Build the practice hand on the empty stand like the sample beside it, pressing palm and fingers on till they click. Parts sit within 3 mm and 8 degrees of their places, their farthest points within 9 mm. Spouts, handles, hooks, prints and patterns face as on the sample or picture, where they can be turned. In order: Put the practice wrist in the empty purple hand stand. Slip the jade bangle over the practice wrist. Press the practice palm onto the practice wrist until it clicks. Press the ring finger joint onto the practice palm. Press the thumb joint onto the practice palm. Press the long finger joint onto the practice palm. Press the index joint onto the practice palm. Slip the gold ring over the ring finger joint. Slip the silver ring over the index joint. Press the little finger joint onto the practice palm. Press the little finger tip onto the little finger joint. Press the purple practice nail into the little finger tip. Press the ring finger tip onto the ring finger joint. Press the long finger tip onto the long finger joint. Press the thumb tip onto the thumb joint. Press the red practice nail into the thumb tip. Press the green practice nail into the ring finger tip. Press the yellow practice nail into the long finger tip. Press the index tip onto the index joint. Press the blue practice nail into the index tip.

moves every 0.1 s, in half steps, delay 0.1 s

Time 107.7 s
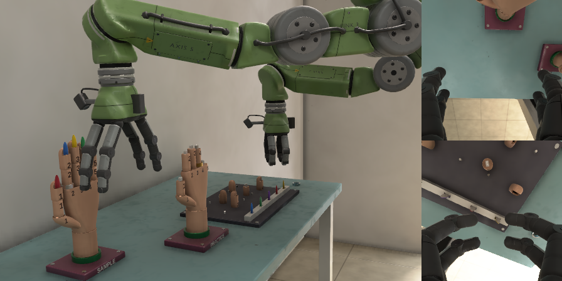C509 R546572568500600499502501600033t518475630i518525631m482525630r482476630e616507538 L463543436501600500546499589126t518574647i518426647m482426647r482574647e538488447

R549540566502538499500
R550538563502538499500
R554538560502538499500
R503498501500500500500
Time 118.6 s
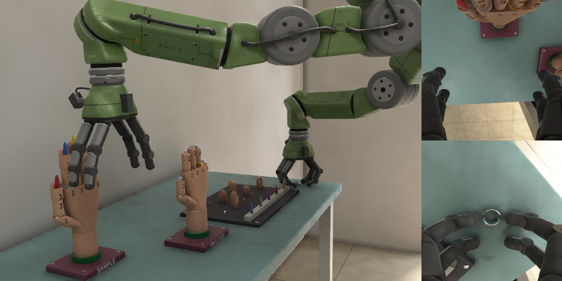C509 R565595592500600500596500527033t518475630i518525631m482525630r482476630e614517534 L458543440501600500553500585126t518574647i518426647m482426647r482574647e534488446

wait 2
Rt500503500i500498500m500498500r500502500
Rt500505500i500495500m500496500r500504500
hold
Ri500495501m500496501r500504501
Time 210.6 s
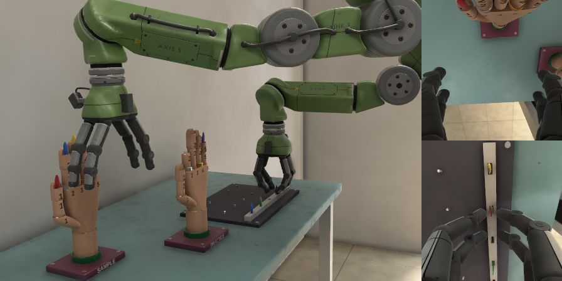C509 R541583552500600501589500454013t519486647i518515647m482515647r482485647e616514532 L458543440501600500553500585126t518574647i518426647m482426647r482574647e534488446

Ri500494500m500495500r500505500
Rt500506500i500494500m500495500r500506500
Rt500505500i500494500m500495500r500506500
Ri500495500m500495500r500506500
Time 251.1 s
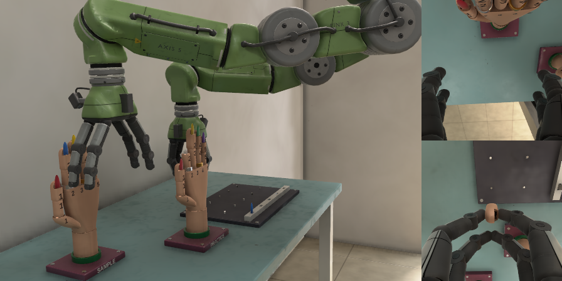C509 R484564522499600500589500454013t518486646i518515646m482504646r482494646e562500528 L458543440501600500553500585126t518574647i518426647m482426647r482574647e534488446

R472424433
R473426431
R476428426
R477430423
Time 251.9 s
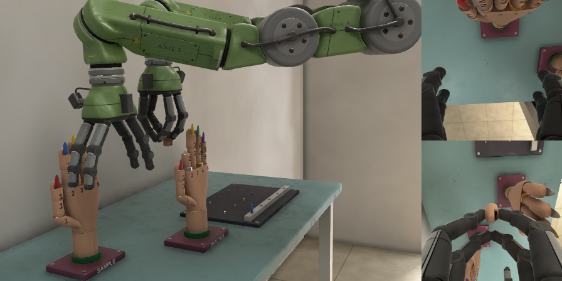C509 R473534491500600501588500453013t518486646i518515646m482504646r482494646e547478512 L458543440501600500553500585126t518574647i518426647m482426647r482574647e534488446

R543472433
R554490453
R548500472
R534502487
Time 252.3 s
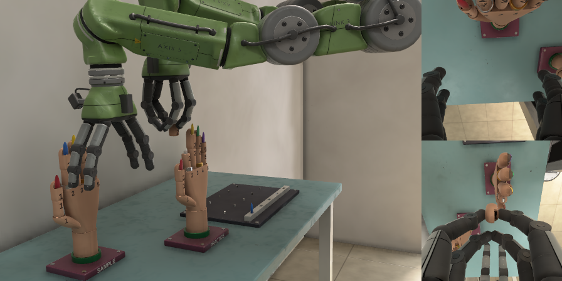C509 R480527477500600501588501453013t518486646i518515646m482504646r482494646e551477505 L458543440501600500553500585126t518574647i518426647m482426647r482574647e534487446

hold
R506500500
hold
hold
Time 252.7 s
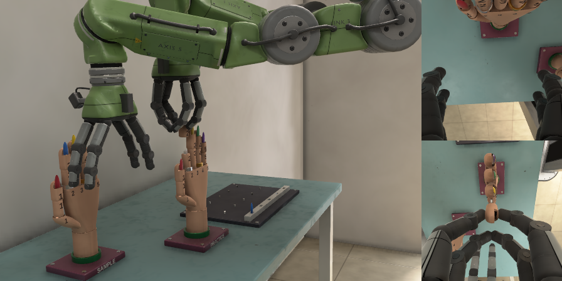C509 R484528475500600500588500453013t518486646i518515646m482504646r482494646e554479505 L458543440501600500553500585126t518574647i518426647m482426647r482574647e534487446

R505506503t500516493i500476489m500477487r500522488
R506516506499498498500t500525487i500464479m500466476r500533477
R507526508499496498500t500528484i500461475m500463472r500537473
R504528507499496498500i500461475
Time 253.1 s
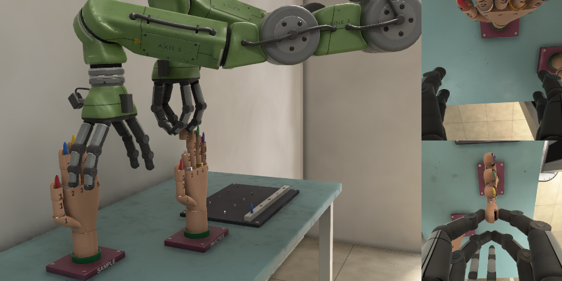C509 R484530475501600500589500454012t518486646i518514646m482504646r482494645e554480505 L458543440501600500553500585126t518574647i518426647m482426647r482574647e534487446

R504526505t500528484m500463472r500537473
R503520503500498500500
R505518503
R505516503e498520501
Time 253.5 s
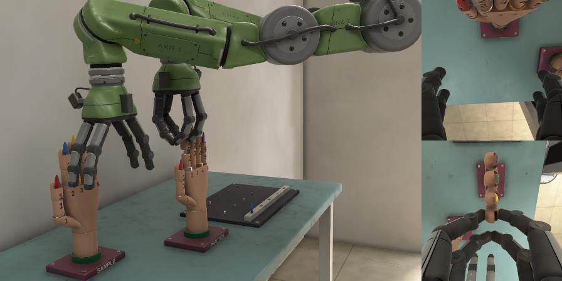C509 R484535476502600500590499455011t518487646i518514646m482504646r482494645e554482506 L458543440501600500553500585126t518574647i518426647m482426647r482574647e534487446

R508520504e499522503
R506526506e501518504
R506528506e503512503
R506532506e505516503 Le498494501
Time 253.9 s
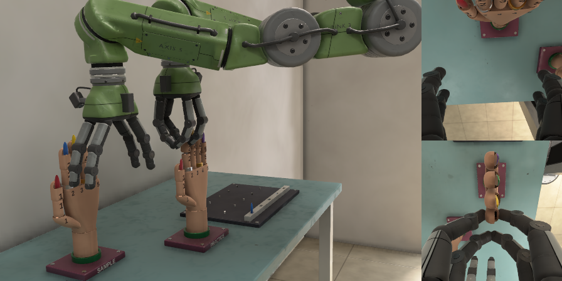C509 R484536476501600500590499456011t518487645i518514645m482504646r482494645e554485506 L458542440500600500553500585126t518574647i518426647m482426647r482574647e534488446

Re503514503
hold
hold
R508514504
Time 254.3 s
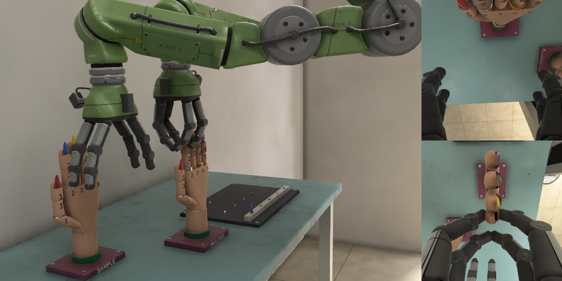C509 R484538477501600501590500456011t518487645i518515645m482504646r482494645e554485506 L458543440501600500553500585126t518574647i518426647m482426647r482574647e534488446

R507506502
R506498500
R506490498
hold
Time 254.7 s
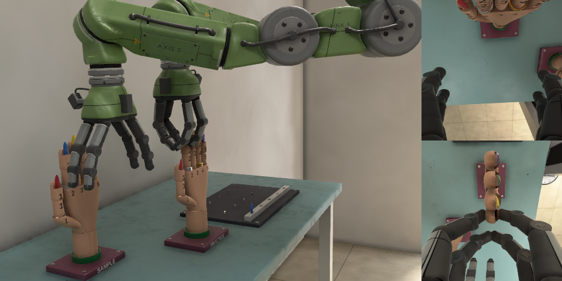C509 R484537476502600501590499456011t518487645i518515645m482504646r482494645e554485506 L457543440501600500553500585126t518574647i518426647m482426647r482574647e534488446

hold
R504492501t500521489i500469483m500470480r500530481
Rt500508497i500488496m500489495r500511495
Rt500499500i500501500m500501500r500499500
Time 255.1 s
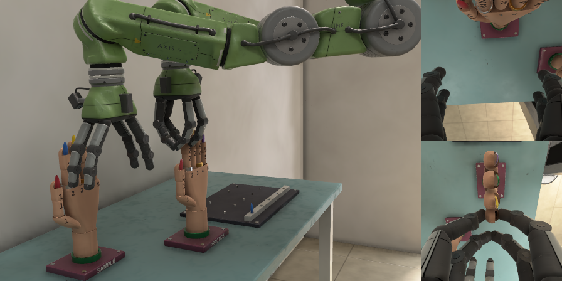C509 R484537476501600500590499456012t518487646i518515646m482504646r482494645e554485506 L458543440501600500553500585126t518574647i518426647m482426647r482574647e534488446

Rt500499500m500501500r500499500
Rt500499499i500501499m500501499r500499499
R504496501t500498499i500501499m500501499r500499499
Rt500494500i500505500m500506500r500493500
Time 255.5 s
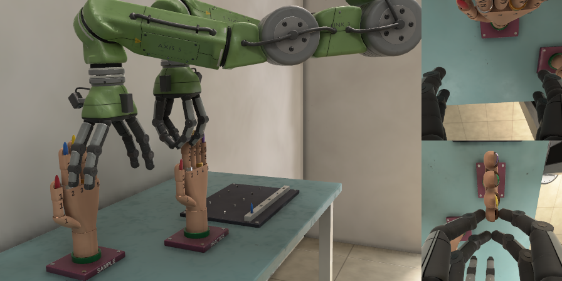C509 R484536476501600500590499456017t518484646i518517646m482506646r482492646e554485506 L458543440501600500553500585126t518574647i518426647m482426647r482574647e534488446

Rt500491501i500508501m500514501r500488501
Rt500494501i500506501m500514501r500488501
Rt500498501i500502501
R503498501t500501500i500499500
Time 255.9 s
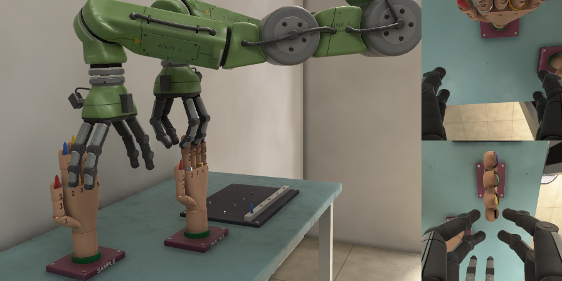C509 R484536476501600500590499456031t518477646i518524647m482518647r482481646e554485506 L458543440501600500553500585126t518574647i518426647m482426647r482574647e534488446

R503486501i500498500m500503500
R504470501
R507446502m500501500r500499500
R518432505t500502500i500497500m500497500r500502500
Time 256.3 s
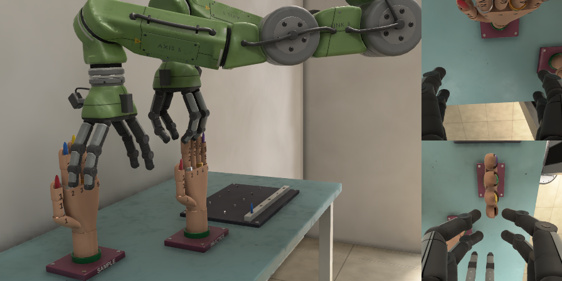C509 R484532476501600500590499456028t518478646i518522647m482522647r482479646e554483506 L458543440501600500553500585126t518574647i518426647m482426647r482574647e534488446

R549436513t500504500i500495500m500495500r500504500
R580458526500502500500t500504500i500495500m500495500
R597496538t500504500i500495500m500495500r500504500
R597530546t500501500i500498499m500498499r500501500
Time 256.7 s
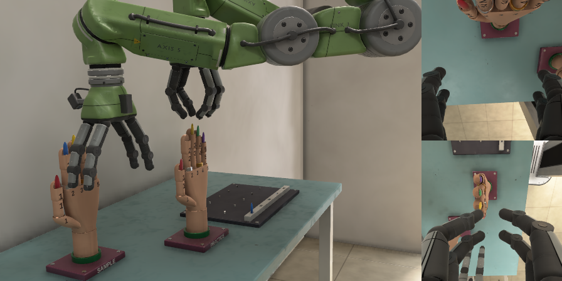C509 R495521480500600499589500455020t518481646i518518647m482518647r482482646e561481508 L457543440501600500553499585126t518574647i518426647m482426647r482574647e534488446

R586558550t500508497i500488495m500488495r500512496
R570576553502500499500t500502500i500499500m500499500r500501500
R555588553t500506498i500491497m500492497r500508497
R547594554t500513495i500481492m500481492r500518492
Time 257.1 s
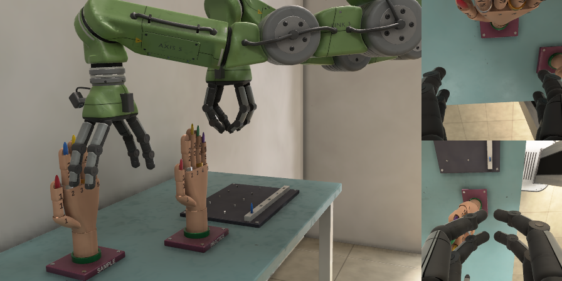C509 R511534490499600500589500455009t518486645i518511645m482511645r482488645e578493516 L458543440501600500553500585126t518574647i518426647m482426647r482574647e534488446

R539596555t500501500i500498500m500499500r500502500
R533598555t500495503i500509504m500508504r500493504
R526598553i500511504
R519598553r500494502
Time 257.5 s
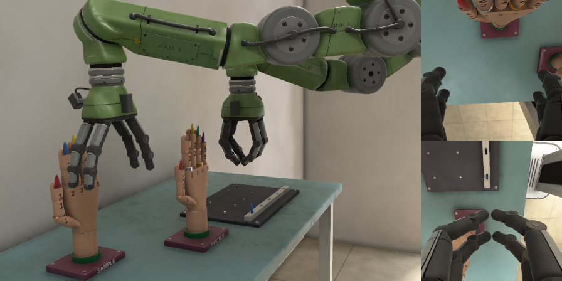C509 R519554501500600500589500455006t518487646i518510645m482510645r482489645e589506523 L458543440501600500553500585126t518574647i518426647m482426647r482574647e534488446

R514594550
R510584543501502502500
R508560531m500501500
R504538520
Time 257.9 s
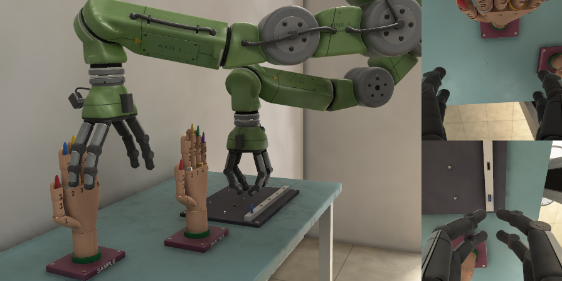C509 R521573511500600500589500454013t518485647i518515646m482514647r482485646e596515527 L458543440501600500553500585126t518574647i518426647m482426647r482574647e534488446

R503516509
R503504503
hold
hold
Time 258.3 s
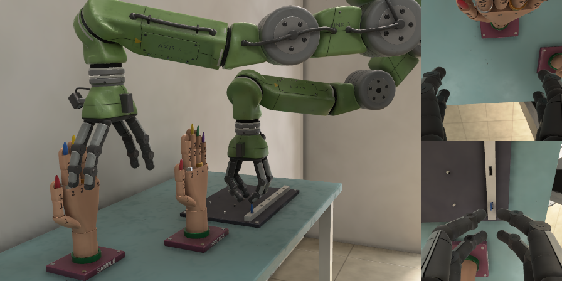C509 R521576512500600500589500454013t518485647i518515646m482515647r482485646e597517528 L458543440501600500553500585126t518574647i518426647m482426647r482574647e534488446

R503506501
R503514501
R502522499
R502526499
R502524499
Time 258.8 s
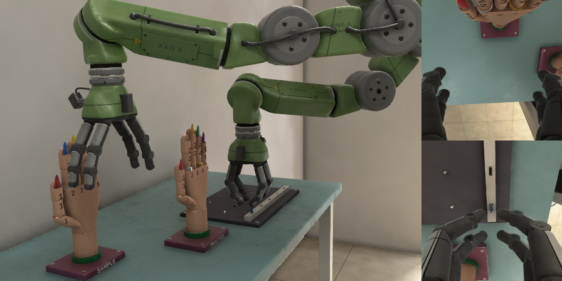C509 R521579512500600500589500454013t518485647i518515646m482515647r482485646e597517528 L458543440501600500553500585126t518574647i518426647m482426647r482574647e534488446

R503516501
hold
hold
hold
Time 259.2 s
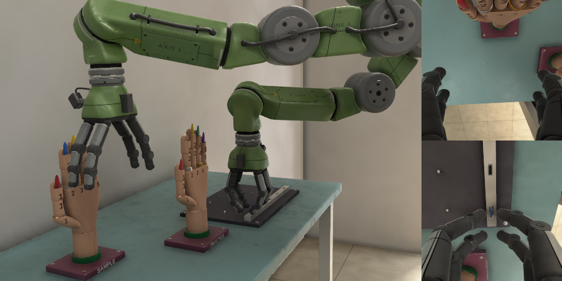C509 R521583512500600500589500454013t518485647i518515646m482515647r482485646e597518528 L458543440501600500553500585126t518574647i518426647m482426647r482574647e534488446

Rt500506500i500495500m500495500r500505500
R502500499
Rt500506500m500494500
Rt500506500i500495500m500494500r500505500
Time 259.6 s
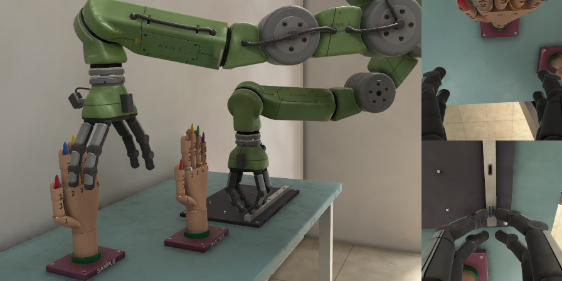C509 R521583512500600500589500454005t518490647i518511647m482511647r482489647e597518528 L458543440501600500553500585126t518574647i518426647m482426647r482574647e534488446

Rt500505500i500495500m500494500r500505500
Ri500495500m500495500r500505500
R503494501t500503499i500497499m500498499r500502499
R503486501t500506497i500492496m500493496r500506497
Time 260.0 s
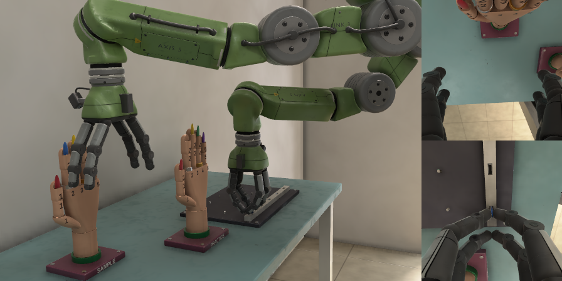C509 R521583512500600500589500454000t518493648i518509648m482507647r482493647e597518528 L458543440501600500553500585126t518574647i518426647m482426647r482574647e534488446

R503476501t500509495i500488494m500488494r500511494
R502468499t500510495i500486493m500487494r500512494
R499452492t500510495i500486493m500487494r500512494
R494432477
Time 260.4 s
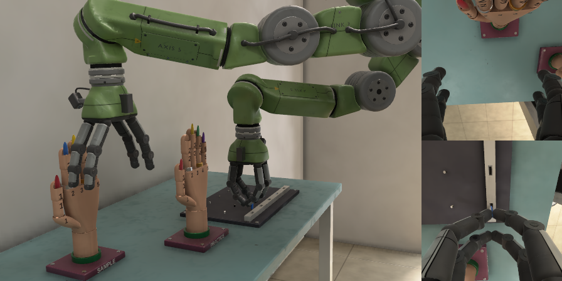C509 R521578512500600500589500454000t518495647i518508647m482505646r482494646e597517528 L458543440501600500553500585126t518574647i518426647m482426647r482574647e534488446

R489420461
R484416444i500486494
R478418432
R473420425
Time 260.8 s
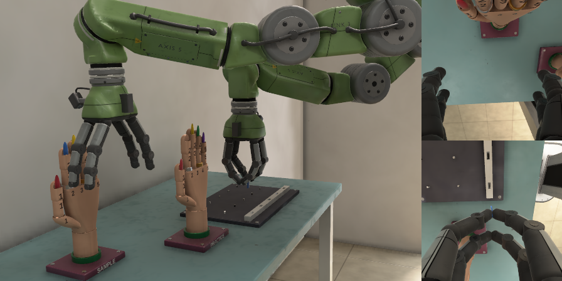C509 R518561503499600500589501454000t518495647i518508646m482505646r482494646e592512525 L458543440501600500553500585126t518574647i518426647m482426647r482574647e534488446

R470424421
R467428420
R464430421
R459432425
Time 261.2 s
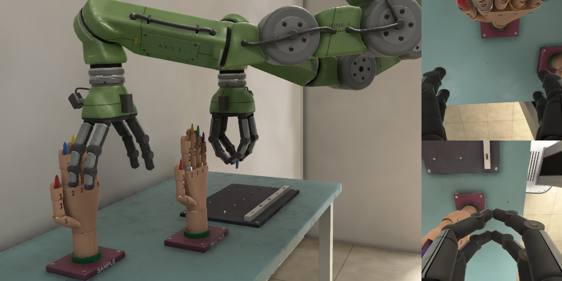C509 R511546486500600501589500454000t518495647i518508647m482505646r482494646e581504517 L458543440501600500553500585126t518574647i518426647m482426647r482574647e534488446

R448432431
R438434440498502501500
R431444462
R430458491
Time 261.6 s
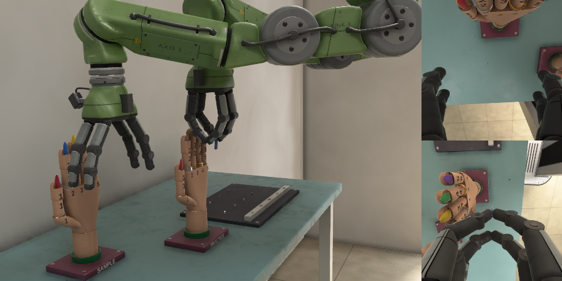C509 R499532472501600501588500453000t518495647i518508647m482505646r482494646e567491507 L458543440501600500553500585126t518574647i518426647m482426647r482574647e534488446

R443472512
R465486522
R485494518
R497498509
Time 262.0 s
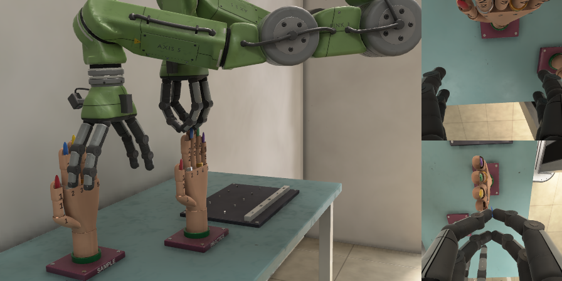C509 R488528474501600500588500453000t518495647i518508647m482505646r482494646e557483505 L457543440501600500553500585126t518574647i518426647m482426647r482574647e534488446

hold
hold
hold
hold
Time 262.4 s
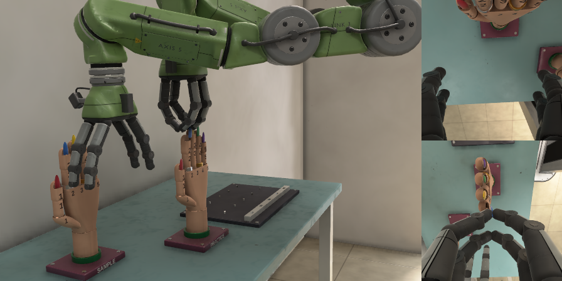C509 R487527474500600500588500453000t518495647i518508647m482505646r482494646e556483505 L458543440501600500553500585126t518574647i518426647m482426647r482574647e534488446

R496498508498494492500
R492500513496490487500
R490500509495492491500
R497506505
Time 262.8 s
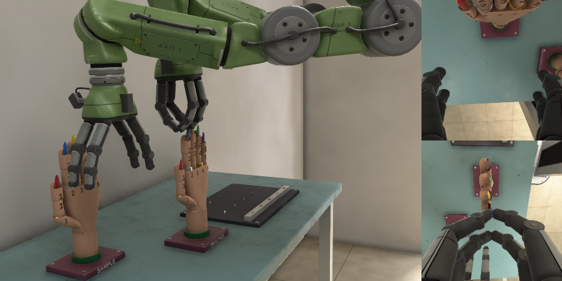C509 R486528476506600498590494457000t518495647i518508647m482505646r482494646e553480506 L458543440501600500553500585126t518574647i518426647m482426647r482574647e534488446

R503508501500498500500
R504508501
R504508501
R504506501
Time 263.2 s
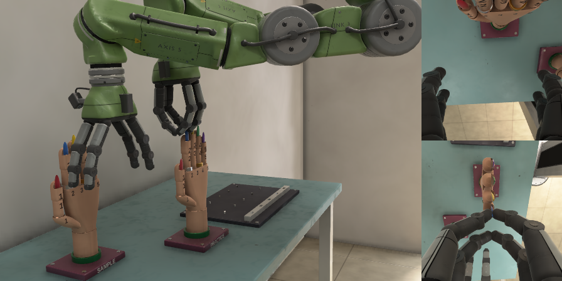C509 R485530476507600498591493458000t518495647i518508647m482505646r482494646e552480506 L458543440501600500553500585126t518574647i518426647m482426647r482574647e534488446

R503504501
hold
hold
hold
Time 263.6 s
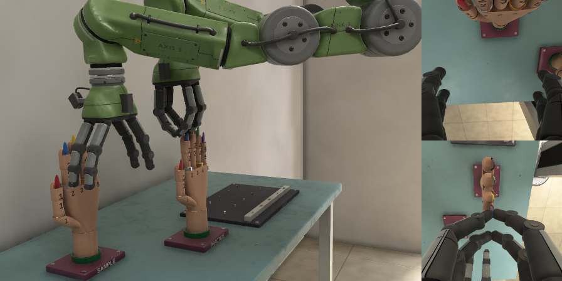C509 R485530476506600498591493458000t518495646i518508647m482505646r482494646e552480506 L458543440501600500553500585126t518574647i518426647m482426647r482574647e534488446

Rt500507497i500489495m500491496r500509496
Rt500502499i500496499m500497499r500503499
Rt500499500i500501500m500501500r500499500
Rt500498500i500501500m500501500r500499500
Rt500498500i500502500m500502500r500498500
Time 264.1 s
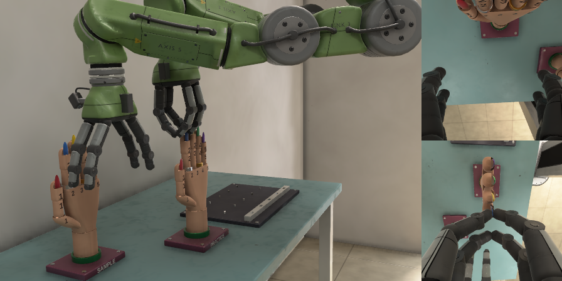C509 R485530476506600498591493458000t518495647i518509647m482506646r482493646e552480506 L458543440501600500553500585126t518574647i518426647m482426647r482574647e534488446

Rt500497500i500502499m500502499r500498499
Rt500495501i500503500m500504500r500497500
Rt500494501i500503500m500503500r500499500
Rt500494501i500501500r500499500
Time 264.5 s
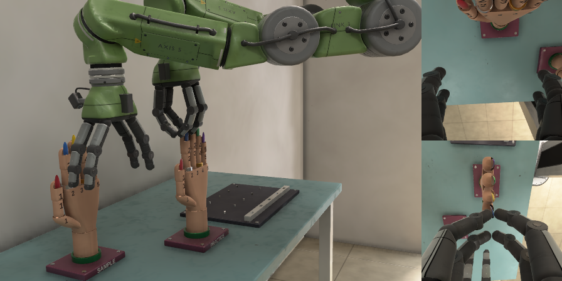C509 R485530476507600498591493458002t518493646i518512647m482508646r482491646e552480506 L458543440501600500553500585126t518574647i518426647m482426647r482574647e534488446

Rt500494501i500499500
hold
R504492501501500504500
R506480500502500508500t500499500m500501500
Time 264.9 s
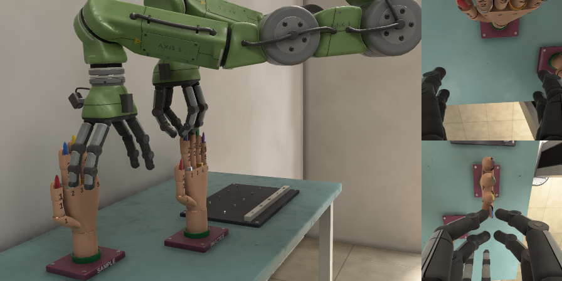C509 R485531476507600498591493458009t518487646i518513647m482510646r482490646e552480506 L458543440501600500553500585126t518574647i518426647m482426647r482574647e534488446

R506474500503500509500t500501500r500499501
R506476500503500509500
R506486500m500501500
Rr500499500
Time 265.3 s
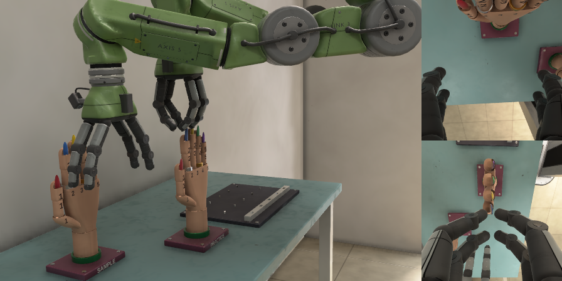C509 R486526476501600500591500458009t518487647i518512647m482511646r482489646e555481506 L458543440501600500553500585126t518574647i518426647m482426647r482574647e534488446

hold
Rt500503500i500497500m500498500r500503500
R503498501t500505500i500495500m500496500r500505500
Rt500505500i500495500
